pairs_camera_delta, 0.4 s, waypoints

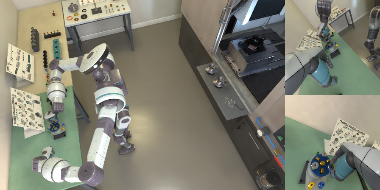R -786 234 1850, 5 54 84, -100 -3 8, 7, tips 17 37 153, 26 75 154, 9 55 87. L -703 485 1641, 4 54 84, 34 79 -52, 19, tips 22 -31 153, 23 -85 155, 9 -55 93. Base. Camera 1805, -5 -53 -84

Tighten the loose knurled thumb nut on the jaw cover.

R: position x=+0 y=+0 z=-1 grip=+8 thumb thumb_x=+4 thumb_y=-5 thumb_z=+0 index index_x=-2 index_y=+6 index_z=+0 middle middle_x=+0 middle_y=+0 middle_z=+0 | L: position x=+0 y=+0 z=+0 thumb thumb_x=+0 thumb_y=+0 thumb_z=+0 index index_x=+0 index_y=+0 index_z=+0 middle middle_x=+0 middle_y=+0 middle_z=+0 | base forward=+0 left=+0 turn_left=+0.0
